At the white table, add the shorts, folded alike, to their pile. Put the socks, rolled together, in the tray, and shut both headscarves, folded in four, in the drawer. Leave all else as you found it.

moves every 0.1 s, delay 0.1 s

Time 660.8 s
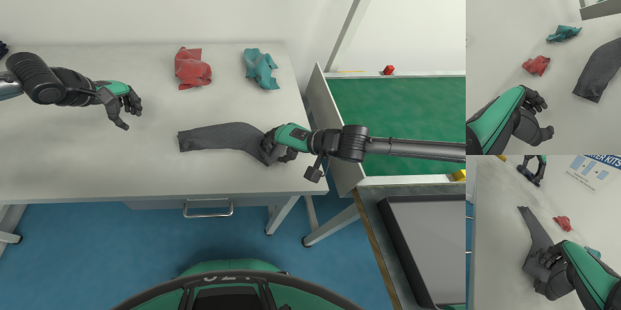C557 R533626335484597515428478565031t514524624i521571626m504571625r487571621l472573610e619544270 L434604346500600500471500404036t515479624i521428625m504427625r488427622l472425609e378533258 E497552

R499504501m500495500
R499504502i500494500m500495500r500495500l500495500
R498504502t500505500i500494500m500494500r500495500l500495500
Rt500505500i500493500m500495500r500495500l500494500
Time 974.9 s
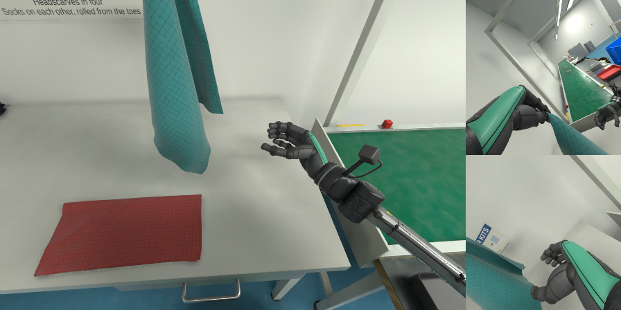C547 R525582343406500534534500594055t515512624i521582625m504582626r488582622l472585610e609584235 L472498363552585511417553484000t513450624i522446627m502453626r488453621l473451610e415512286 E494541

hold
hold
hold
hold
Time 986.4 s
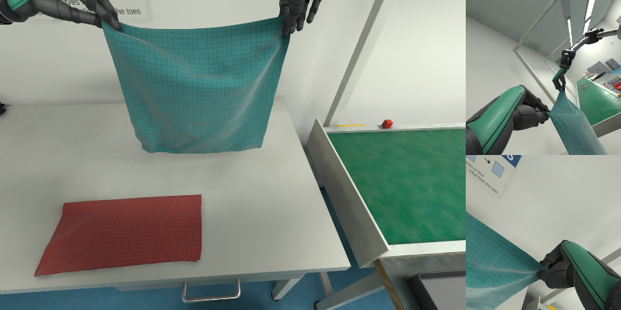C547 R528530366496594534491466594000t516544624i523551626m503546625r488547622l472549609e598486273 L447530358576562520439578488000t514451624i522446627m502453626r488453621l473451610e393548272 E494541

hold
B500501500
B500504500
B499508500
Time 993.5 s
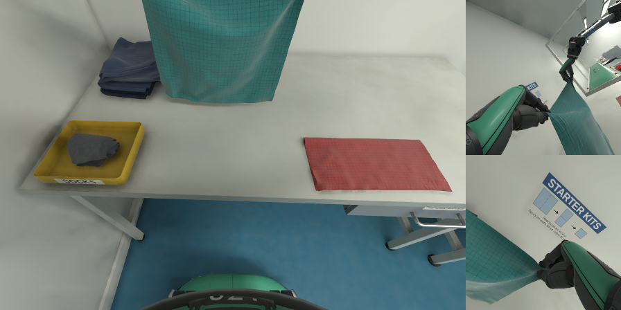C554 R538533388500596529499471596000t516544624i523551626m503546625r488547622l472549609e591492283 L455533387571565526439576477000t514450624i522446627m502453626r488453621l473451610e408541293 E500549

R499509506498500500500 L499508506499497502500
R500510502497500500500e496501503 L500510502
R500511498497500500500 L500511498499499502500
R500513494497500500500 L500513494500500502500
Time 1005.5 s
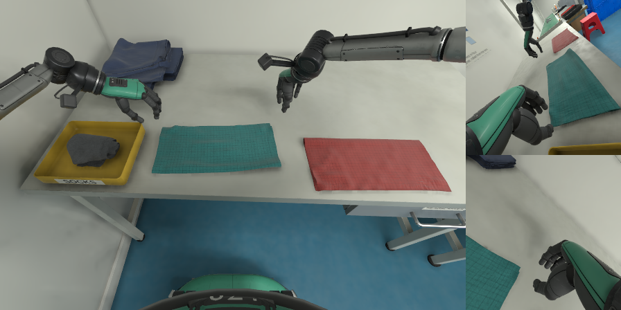C554 R541607377500599489497511599030t515524624i521569625m504569625r487570622l472572609e590525296 L438609364517598505405517472030t515476624i521430625m504431625r488430621l473428609e395556278 E500549

R509481495502501500500 L499483496
R509485496 L499486496500501500500
R506489497501501500500 L500489497
R503494498
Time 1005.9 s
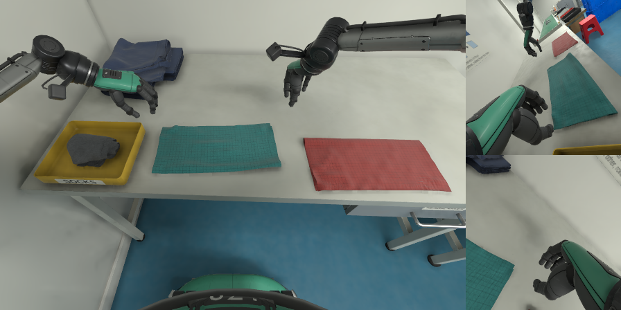C554 R545600376500600491499509600030t515524624i521569625m504569625r487570622l472572609e595521293 L438603363517598505405517474030t515476624i521430625m504431625r488430621l473428609e393554276 E500549

L500497500
hold
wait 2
E493500
E471500
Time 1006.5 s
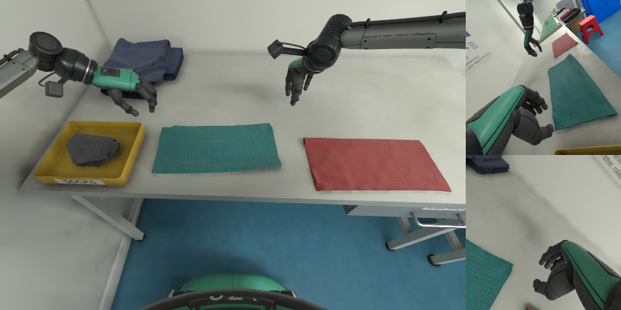C554 R545599375500600491500509600030t515524624i521569625m504569625r487570622l472572609e596520292 L438601363517598505405517474030t515476624i521430625m504431625r488430621l473428609e393554276 E500549

E437500
E401500
E373500
E358500
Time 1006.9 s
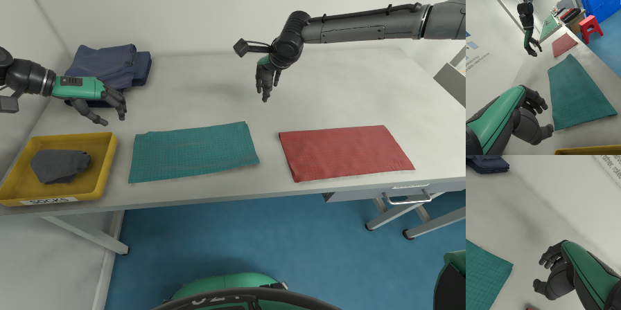C554 R518599381502600491481509598030t515524624i521569625m504569625r487570622l472572609e583520309 L415601348516598508412517457030t515476624i521430625m504431625r488430621l473428609e386554255 E489549

E359500
E376500
E406500
hold
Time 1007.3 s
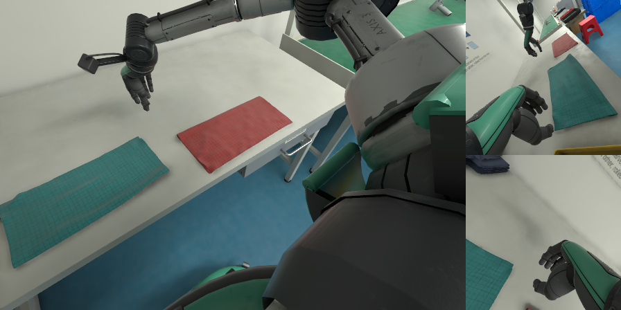C552 R436599367506600494432509573030t515524624i521569625m504569625r487570622l472572609e529521340 L366602284509598515448517416030t515476624i521430625m504431625r488430621l473428609e392554190 E457549

hold
hold
hold
hold
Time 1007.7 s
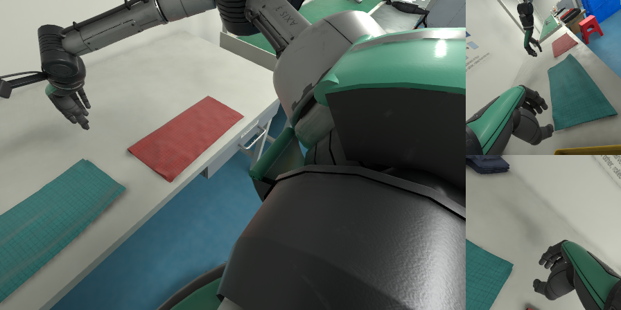C551 R411600352507600495419509558030t515524624i521569625m504569625r487570622l472572609e508521343 L358602257506598516465517408030t515476624i521430625m504431625r488430621l473428609e402554170 E446549

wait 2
B500499498
B502497491
L500500500 B505494478
B508490464
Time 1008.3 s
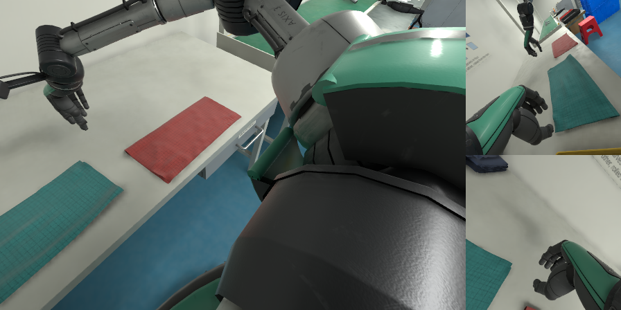C551 R411600351507600495419509558030t515524624i521569625m504569625r487570622l472572609e507521344 L358602257506598517466518408030t515476624i521430625m504431625r488430621l473428609e402554169 E446549

R500501503 B510487450
B513483439
B514481430
B516478424
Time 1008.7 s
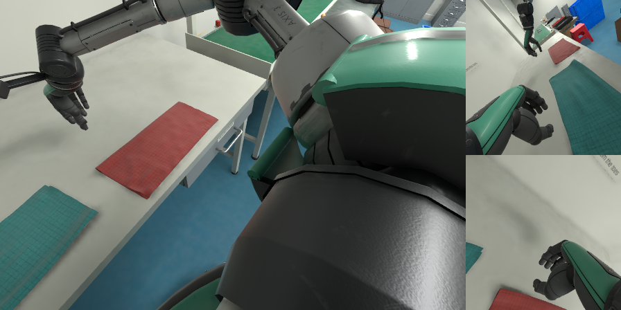C551 R411600352507600495419509558030t515524624i521569625m504569625r487570622l472572609e505521342 L358602257506598517466518408030t515476624i521430625m504431625r488430621l473428609e404554166 E446549

B516478420
B516477418
B515478420
B515479425
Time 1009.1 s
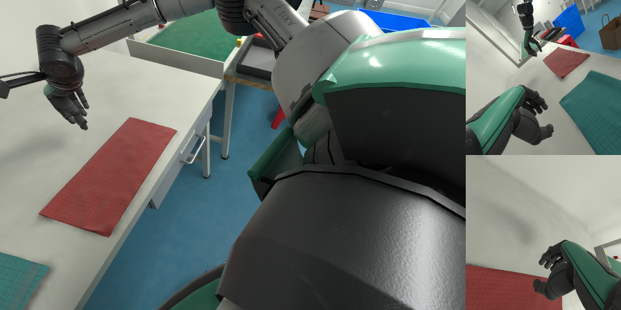C551 R411600351507600495419509558030t515524624i521569625m504569625r487570622l472572609e505521342 L358602257506598516466517408030t515476624i521430625m504431625r488430621l473428609e404554165 E446549

B514482433
B512484443
B509488455
B506491469
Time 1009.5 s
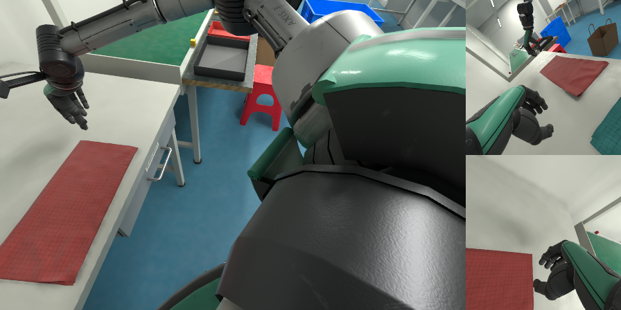C551 R411600351507600495419509558030t515524624i521569625m504569625r487570622l472572609e506521342 L358602257506599516466517408030t515476624i521430625m504431625r488430621l473428609e403554167 E446549

B503496483
hold
hold
hold
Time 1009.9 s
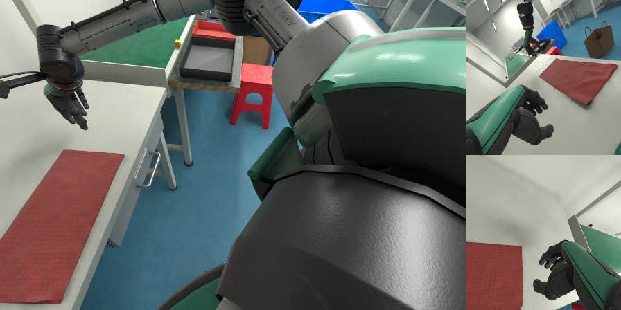C551 R411600351507600495419509558030t515524624i521569625m504569625r487570622l472572609e508521343 L358602257506599516466517408030t515476624i521430625m504431625r488430621l473428609e402554170 E446549

hold
hold
hold
hold
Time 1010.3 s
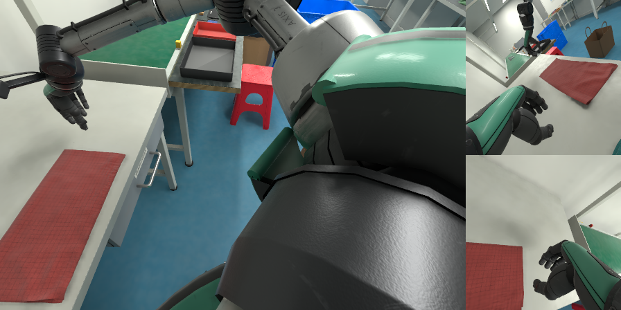C551 R411600351507600495419509558030t515524624i521569625m504569625r487570622l472572609e508521343 L358602257506598516466517408030t515476624i521430625m504431625r488430621l473428609e402554170 E446549

hold
E503500
E521502
E551505
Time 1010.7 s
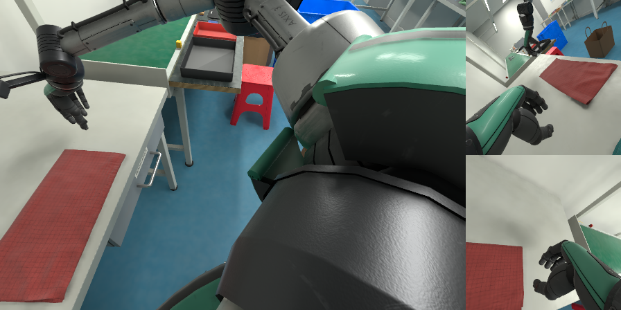C551 R411600352507600495419509559030t515524624i521569625m504569625r487570622l472572609e508521344 L358602258506598516465517408030t515476624i521430625m504431625r488430621l473428609e402554170 E446549

E585507
E608509
E612509
E594508
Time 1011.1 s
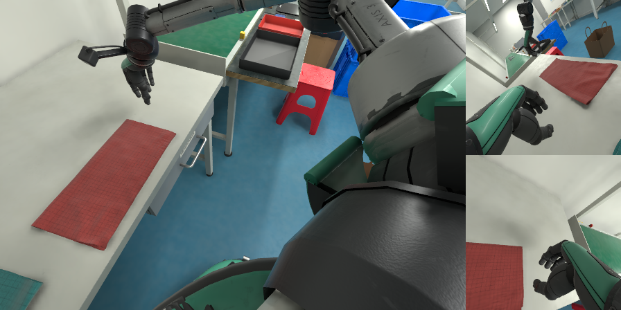C554 R454599375505600493442509581030t515524624i521569625m504569625r487570622l472572609e543520336 L374601302511598513438517424030t515476624i521430625m504431625r488430621l473428609e387554205 E464550

E561505
hold
hold
hold
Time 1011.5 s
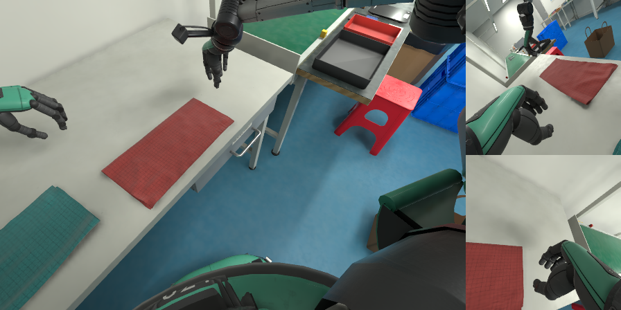C556 R493598382503600492465509593030t515524624i521569625m504569625r487570622l472572609e569519322 L396601333514598510420517443030t515476624i521430625m504431625r488430621l473428609e384553237 E480552

hold
hold
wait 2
Re506512500
R499500499e510525500
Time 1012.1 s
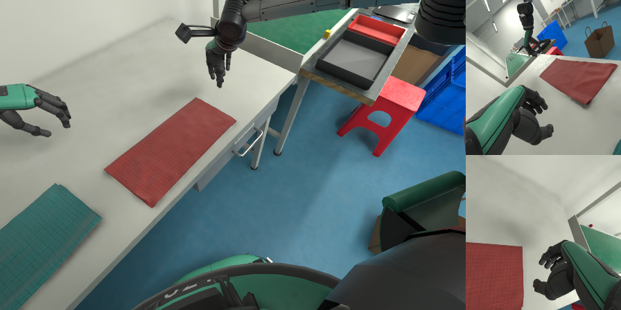C556 R494598383503600492466509594030t515524624i521569625m504569625r487570622l472572609e569519321 L397601334514598510420517443030t515476624i521430625m504431625r488430621l473428609e384553237 E480552

Re510530500
Re508529499
Re506529498
Re505529497
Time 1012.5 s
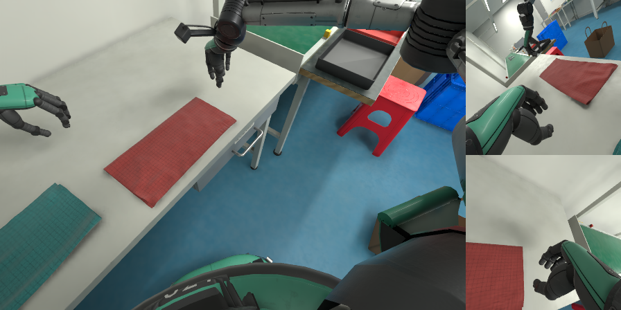C557 R494598382503600492466509594030t515524624i521569625m504569625r487570622l472572609e573529321 L397601334514598510420517443030t515476624i521430625m504431625r488430621l473428609e384553237 E480552

Re502528497
Re501529496
R499499500e499529495
Re498529494
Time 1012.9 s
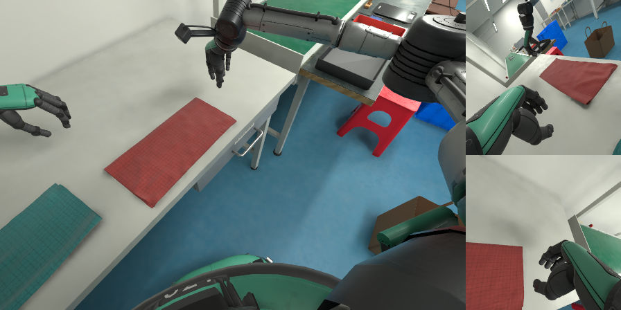C556 R494598383503600492466509594030t515524624i521569625m504569625r487570622l472572609e574541320 L397601334514598510420517443030t515476624i521430625m504431625r488430621l473428609e384553237 E480552

Re496529494
Re495529493
Re492529492
R502500499501499501500t500498500i500502500m500502500r500502500l500502500e495527490
